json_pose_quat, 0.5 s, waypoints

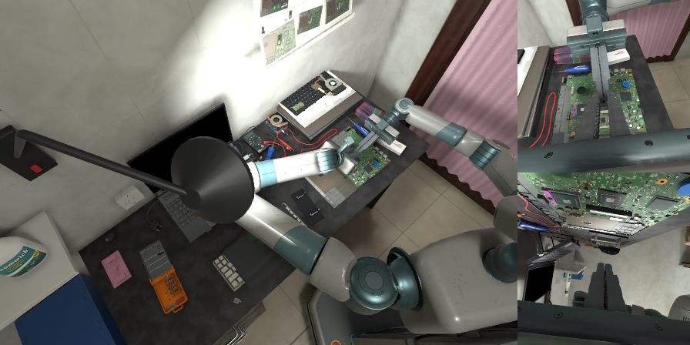R 569 24 113, -47 84 -26, -87 -48 0, 1. L 559 39 137, 37 -67 -64, -87 -49 0, 13. Base. Camera 24 460 1131, 47 -4 -88, -19 -98 -5
{"right": {"position": [0.569, 0.024, 0.113], "rotation": [0.308, -0.683, 0.404, 0.525], "gripper": 0.001}, "left": {"position": [0.559, 0.039, 0.137], "rotation": [0.214, 0.783, -0.457, 0.364], "gripper": 0.013}, "base": [0.000, 0.000, 0.000]}

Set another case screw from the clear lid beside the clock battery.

{"right": {"gripper": 0.004}, "left": {"rotation": [0.215, 0.783, -0.457, 0.364], "gripper": 0.005}}
